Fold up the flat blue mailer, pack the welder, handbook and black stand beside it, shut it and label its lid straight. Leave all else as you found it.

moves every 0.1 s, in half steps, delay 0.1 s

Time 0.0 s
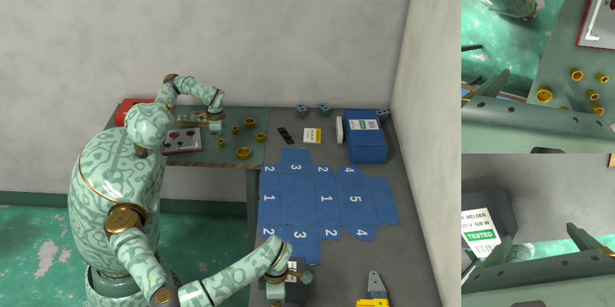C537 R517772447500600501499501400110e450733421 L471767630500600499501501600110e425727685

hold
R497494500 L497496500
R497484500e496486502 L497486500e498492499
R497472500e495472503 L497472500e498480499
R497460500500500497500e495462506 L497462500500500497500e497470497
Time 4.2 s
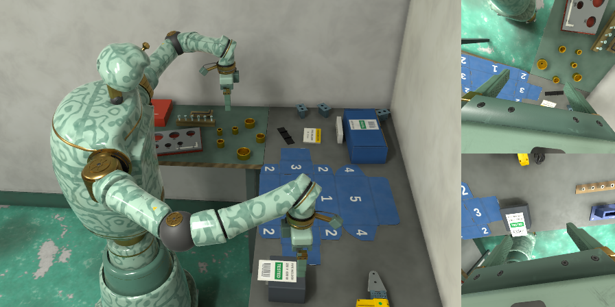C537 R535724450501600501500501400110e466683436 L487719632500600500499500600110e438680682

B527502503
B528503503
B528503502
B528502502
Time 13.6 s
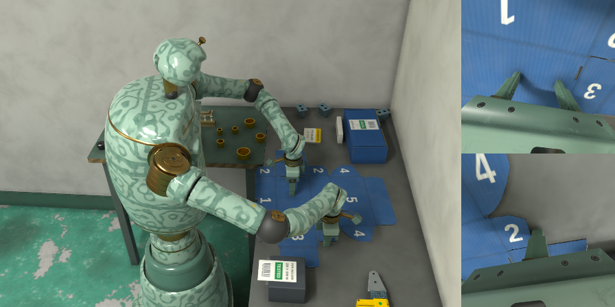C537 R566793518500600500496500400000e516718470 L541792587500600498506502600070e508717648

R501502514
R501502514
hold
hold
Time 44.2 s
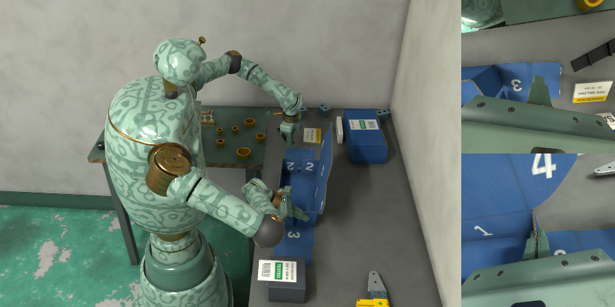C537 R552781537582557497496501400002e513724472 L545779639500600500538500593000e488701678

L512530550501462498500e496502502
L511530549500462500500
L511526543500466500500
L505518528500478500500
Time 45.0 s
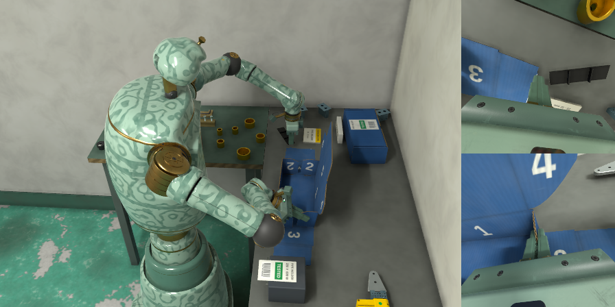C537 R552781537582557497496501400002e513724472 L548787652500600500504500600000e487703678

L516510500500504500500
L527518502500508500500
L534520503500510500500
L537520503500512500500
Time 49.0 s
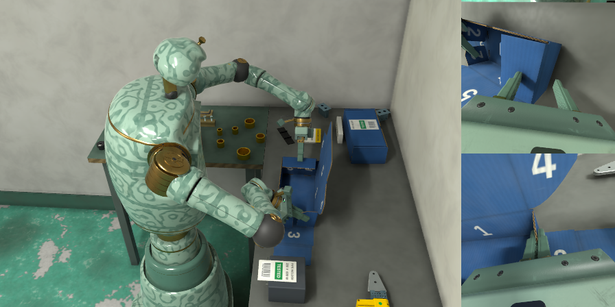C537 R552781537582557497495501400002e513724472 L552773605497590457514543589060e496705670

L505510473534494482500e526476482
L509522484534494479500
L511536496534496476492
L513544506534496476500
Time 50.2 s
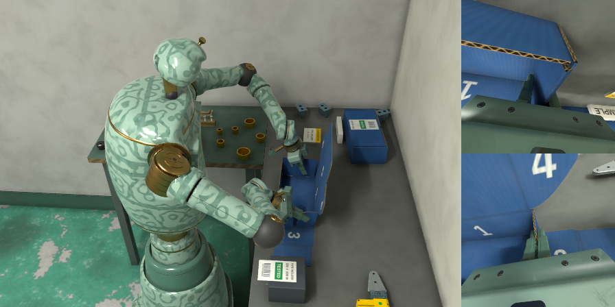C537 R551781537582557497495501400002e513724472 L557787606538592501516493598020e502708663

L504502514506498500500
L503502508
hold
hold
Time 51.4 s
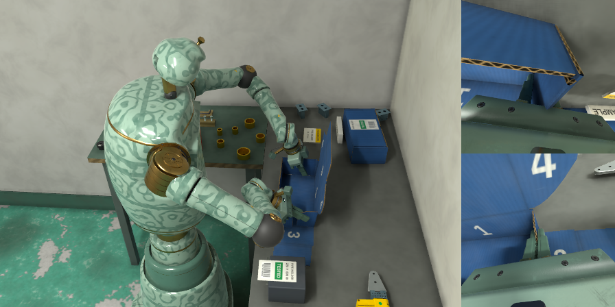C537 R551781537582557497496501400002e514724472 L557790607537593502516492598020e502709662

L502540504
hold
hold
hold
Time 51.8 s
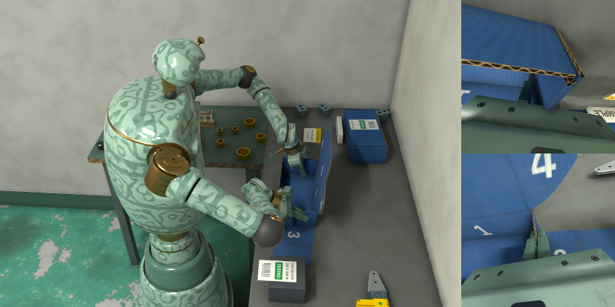C537 R551781537582557497496501400002e514724472 L556791607536593502516492598020e502709662

L503516497
L504498493
L505494494
L506494500
L503490505
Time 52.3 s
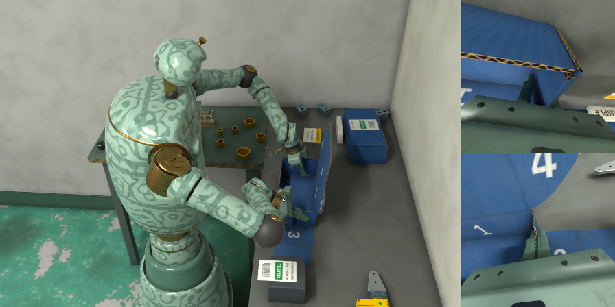C537 R551781537582557497496501400002e513724471 L557789606537593502516492598020e502709662

L503488508
L503490508
hold
hold
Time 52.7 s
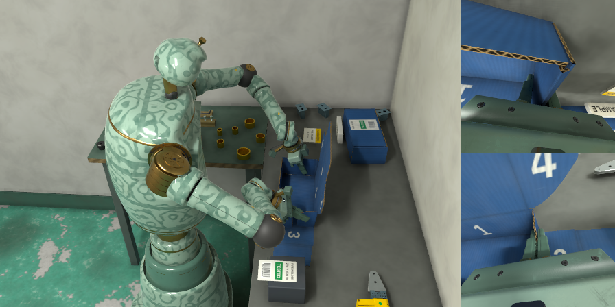C537 R551781537582558497496501400002e513724471 L557787607538592502516491598020e502708663

hold
L502510501
L502520501e502504494
L500528503
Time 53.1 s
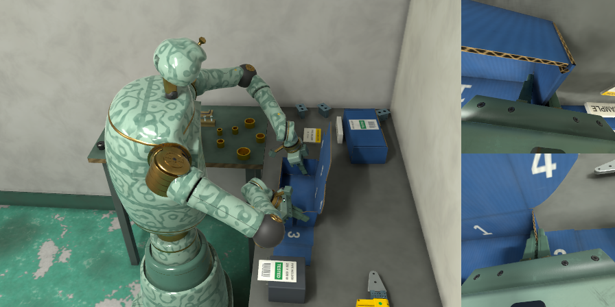C537 R551781537582558497496501400002e513724472 L557789607539592502515491598020e502709663

L500530503
L500536503
L500542503
L502542504
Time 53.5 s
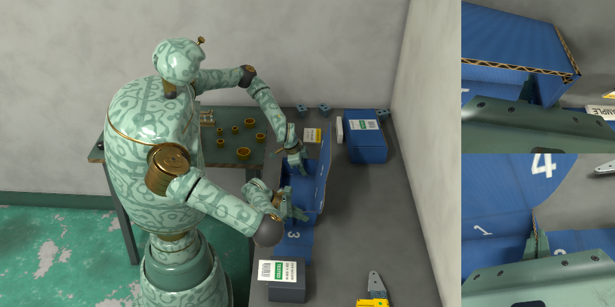C537 R551781537582557497496501400002e513724472 L557790607537593502515491598020e502709662

hold
hold
hold
hold
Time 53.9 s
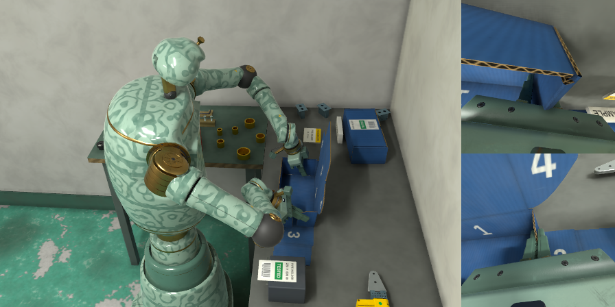C537 R551781537582557497496501400002e513724472 L557791607536593502516492598020e502709662

hold
hold
hold
hold
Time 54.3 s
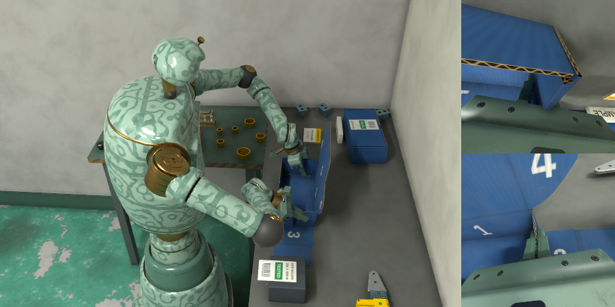C537 R551781537582558497496501400002e513724472 L557791607536593502516492598020e502709662

hold
hold
hold
hold
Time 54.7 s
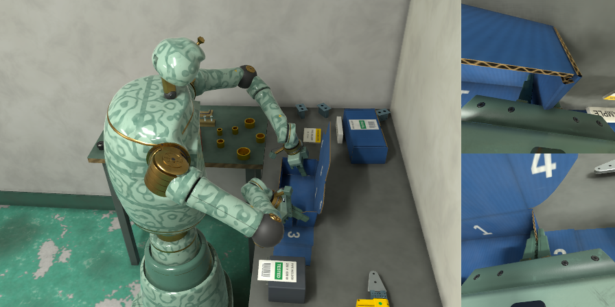C537 R551781537582558497496501400002e513724472 L557791607536593502516492598020e502709662

L505536504
hold
hold
hold
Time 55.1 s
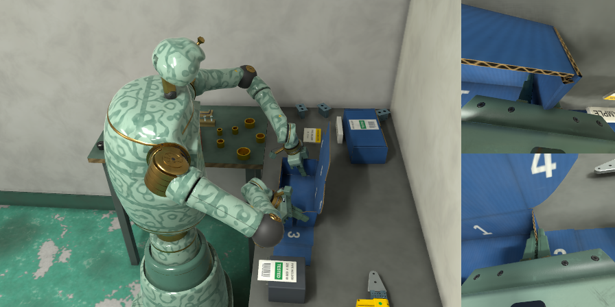C537 R551781537582558497496501400002e513724472 L557791607536593502516492598020e502709662

hold
hold
hold
hold
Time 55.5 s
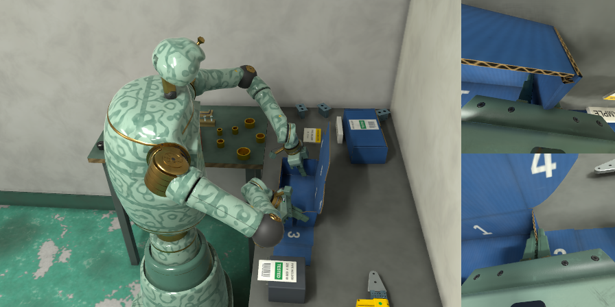C537 R551781537581558497496501400002e513724472 L557791607536593502516492598020e502709661

hold
hold
hold
hold
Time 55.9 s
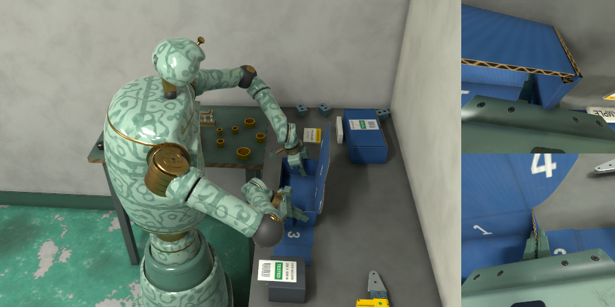C537 R551781537581558497496501400002e513724472 L557791607536593502516492598020e502709661

hold
hold
hold
R503514497497500497518 L504522498491500495495
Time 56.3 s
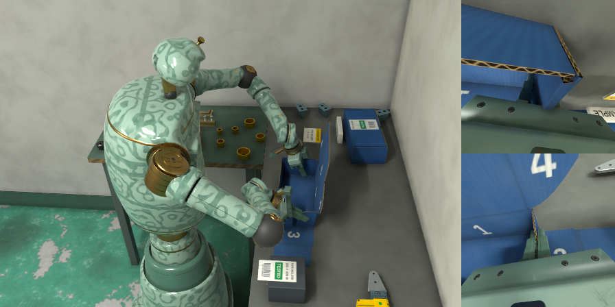C537 R551782537581558497496501400005e513724472 L557791607536593502516492598020e502709661

R501510498498502499500 L504510493483500496481
R492492506498512506500 L504508495485498495500
R483468514500522513500e498518527 L503510500498500493500
R476430516502518523500e504498517 L503510500
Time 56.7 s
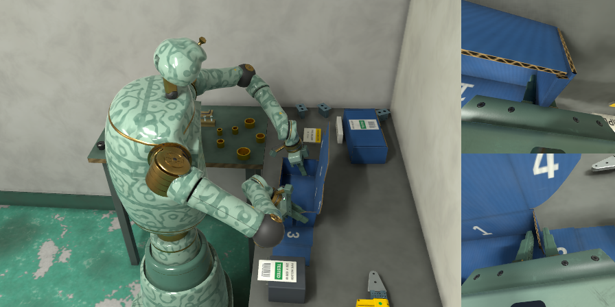C537 R549777539576564490486500401020e513726474 L557790606534594493516501599009e500709664

R469416505502508531500e511476493 L502510501502498491500
R471444473504502535500 L499510502504492493500
R477486441504500535500 L494512500502484494500
R484510418504500535500 L492512501502478494500
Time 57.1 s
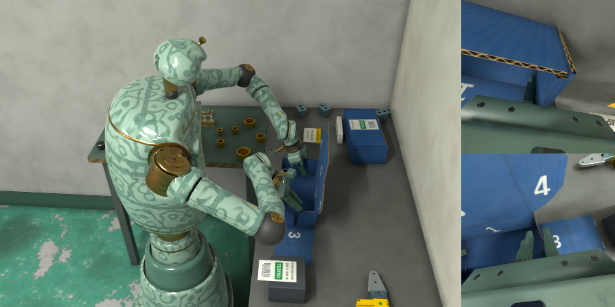C537 R543768532558581491485500401020e513721467 L556790606535594495509501600009e500709664

R487516413504498538495 L489510501504478493500
R505526415503494539500 L489510501504478493500
R525534419502488538495 L490512502504478493500
R542542423501484535500 L490512502505480494500
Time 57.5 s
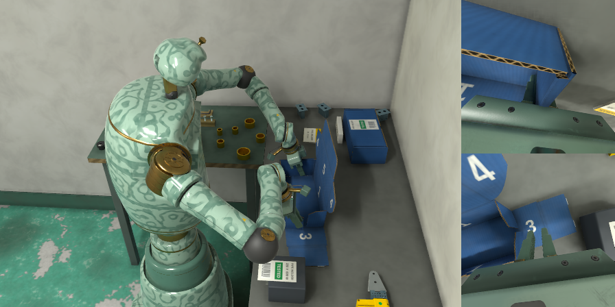C537 R545773515534594496491499400010e506716449 L553790606535594501495501600009e500711663

R554546425500480534497 L492512503505480494500
R558546426500478534500 L495516503505486494500
R557544427500478534500 L497520503
R556542432500478534500 L499520504
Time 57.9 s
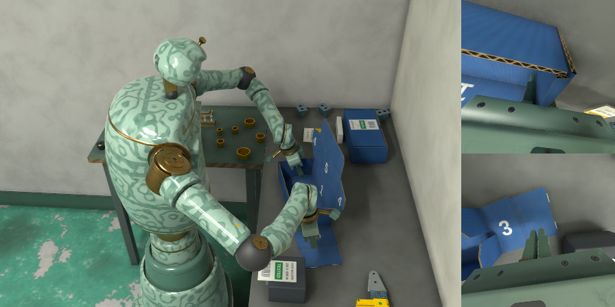C537 R555782501513599499504499400004e503715446 L552790606534594503488501599009e501711663

R548536441499482528500
R530522462500488516500
hold
hold
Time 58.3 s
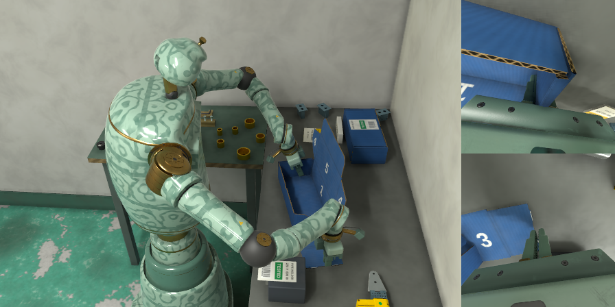C537 R562787493500600501513501401004e506716449 L552790606534594503488501599009e501711663

hold
hold
hold
R502502501
hold
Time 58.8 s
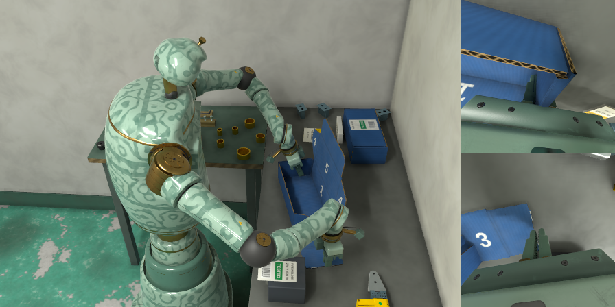C537 R562787493500600500513500401004e506716449 L552790606534594503488501599009e501711663

hold
hold
R486488544499500502495
R471478586499502502500
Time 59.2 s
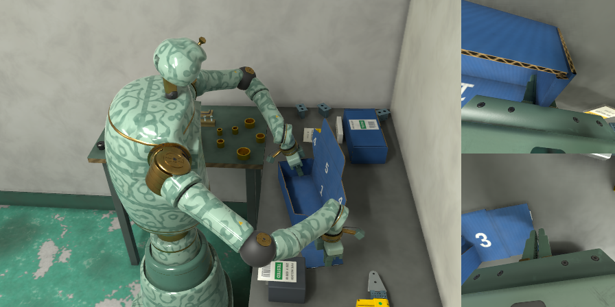C537 R561786496500600500513500401002e507716450 L552790606534594503488501599009e501711663

R463472608
R463472608500502500500
R467476606
R470480609
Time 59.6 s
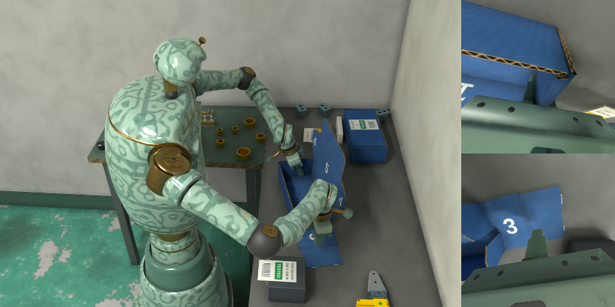C537 R554780518500600500512500401000e513715459 L552790606534594503487501599009e501711663

R475488610
R481496599
R493500539
R508500470
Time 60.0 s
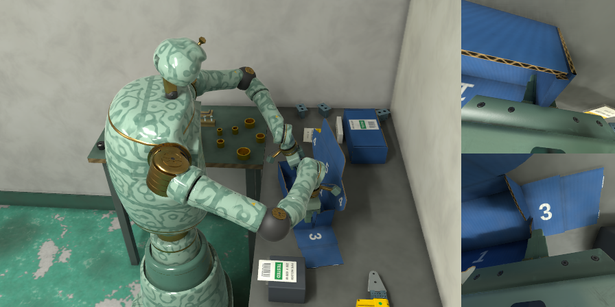C537 R550779536500600499512499401000e518715471 L552790606534594503487501599009e501711662

R519504416
R523510396
R526518393
R530526394
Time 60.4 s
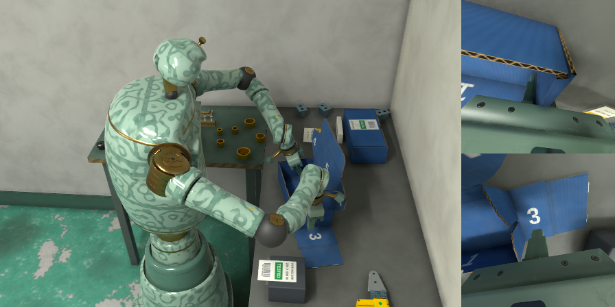C537 R554781516500600500512500401000e512715458 L552790606535594503487501599009e501711663

R531530393
R529532398
R525534416
R519538437
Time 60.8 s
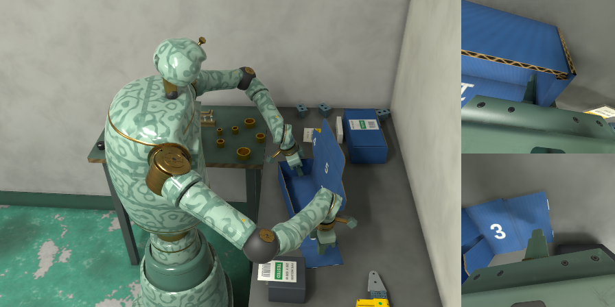C537 R559787496500600500512500401000e506716450 L552790606535594503487501599009e501711663

R513536466
R503532490
R499518507
R498508514
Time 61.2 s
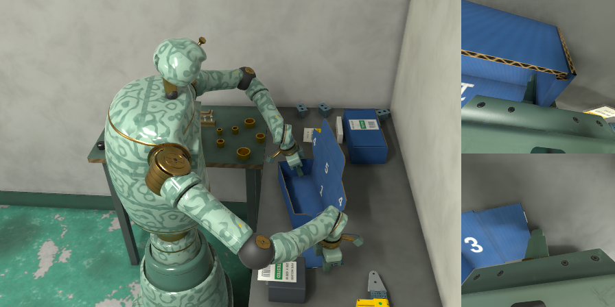C537 R561793491500600500512500401000e505719450 L552790606535594503487501599009e501711663

R499504517
R499504520
hold
hold
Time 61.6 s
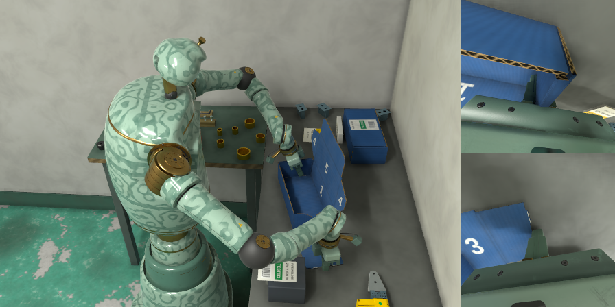C537 R561793493500600499511499401000e505719451 L552790606535594503487501599009e501711663

hold
R501492508
R500476506
R500456513
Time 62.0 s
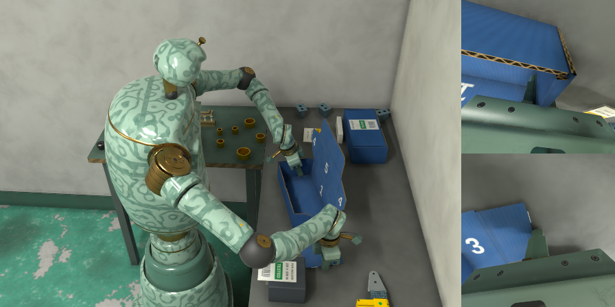C537 R561790493500600499512499401000e505718450 L552790606535594503487501599009e501711663

R499444520504500501500
R497444531514500502500
R496450541529500503500
R494460550537500506500
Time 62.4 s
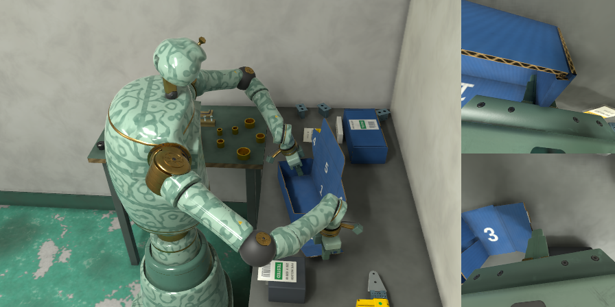C537 R560779499499599512511512401000e505714447 L552790606535594503487501599009e500711663

R492476559542500507500
R490506570542500507500
R493536570542500507500
R495554546539500504500
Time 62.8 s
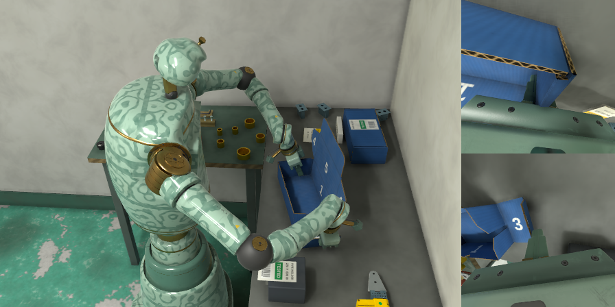C537 R559780510495593536510537408000e503719448 L552790606535594503488501599009e501711663

R497554519536500504500
R502506501500500500510 L502500501500500500500
R500504500500500500505
R500500500
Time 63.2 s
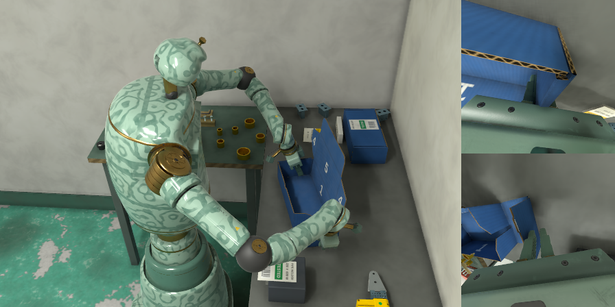C537 R559781510496593536511537408000e503719448 L553790606535594503487502599009e500711663

hold
hold
hold
R499512507509500502500 L498508499
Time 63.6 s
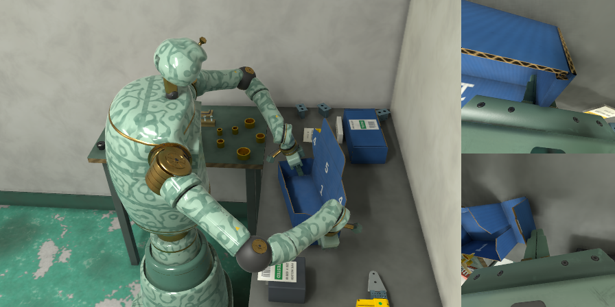C537 R559781510496593537511537408000e503719448 L552790606535594503487502599009e500711663

R498526514516498503500 L498514499
R497536513520498504500
R499538510519500503500
R499526507
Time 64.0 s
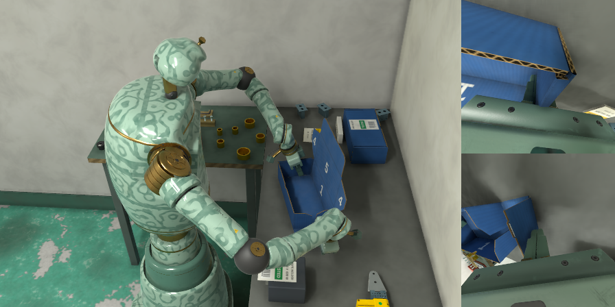C537 R559787512494588548510548413000e501724449 L552790606534594503488502599009e500711663

R499510504506500500500
L500514500
R500502503500500500500
hold
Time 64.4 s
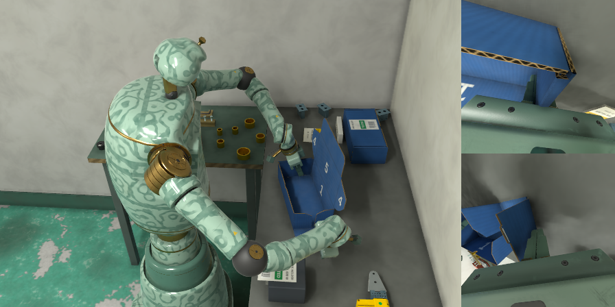C537 R559788512494587550510550414000e501725449 L552790606534594503488502599009e500711663

hold
R500502506
R499498507502500501500
R498476514512500502500
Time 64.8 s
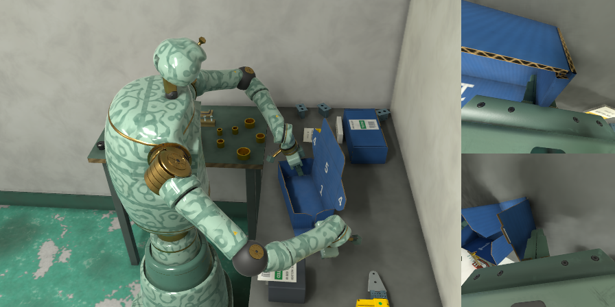C537 R559788512494587549510550414000e501725449 L552790606534594503488502599009e500711663

R498456524523500504536
R497452529526498504500
R497460529526498504540
R497474531520500501536
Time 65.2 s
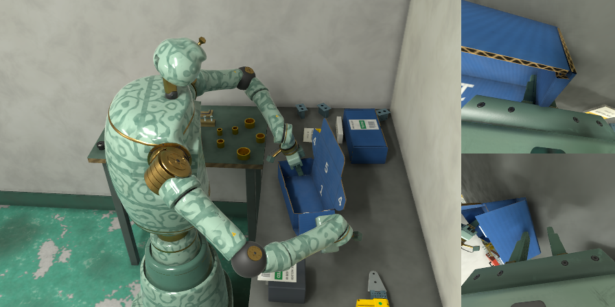C537 R558779517492576564509565425063e500725448 L552791606534594503488502599009e500711663

R497486531514500502540
R497498534506500502524
R496504539500500500488
R493494557491500498500
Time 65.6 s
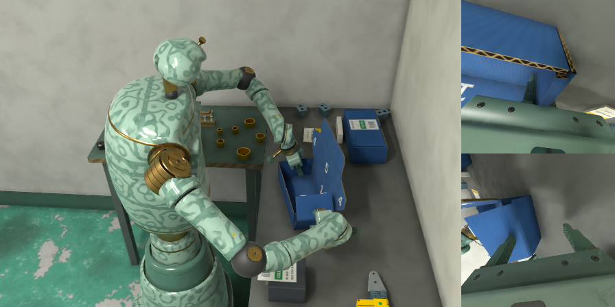C537 R557777524491573568509568427078e500726450 L552791606534594503488502599009e501711663

R490482573483500499485
R491478569473500498500
R495480549467500496500
R500488534464502490500
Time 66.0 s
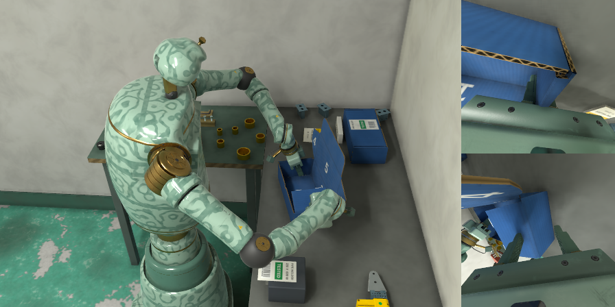C537 R556773536493583555510555417063e507722456 L552791606534594503488502599009e501711663

R501496533463504484496
R504504532466506481500
R506510526466506481500
R507522516466506479500
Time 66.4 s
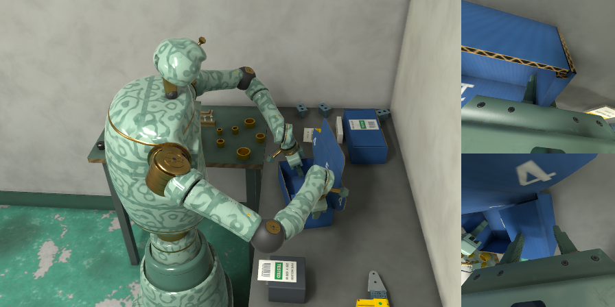C537 R556774543505595532511531406059e514717464 L552791606534594503488502599009e501711663

R509534505467504477492
R511544496468502478500
R514548493470502477488
R516546490479502469500
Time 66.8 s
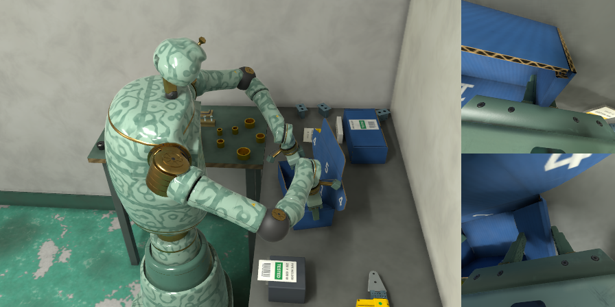C537 R559782542524597507512504401040e517717472 L552791606533594503487501599009e501711663

R515542495489502467490
R512532489494500476490
R506520490493500489490
R506506481490500497490
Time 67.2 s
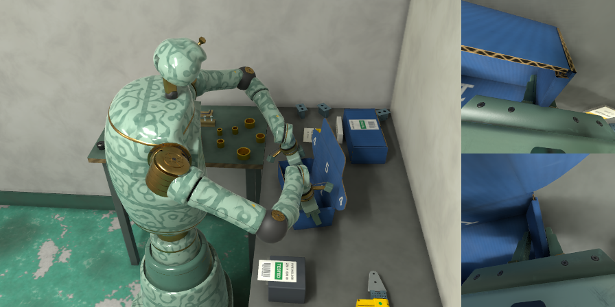C537 R561787540538593501512496401020e515721473 L552791606533594503487501599009e500711663

R503496481487500500497
R504494483
hold
hold
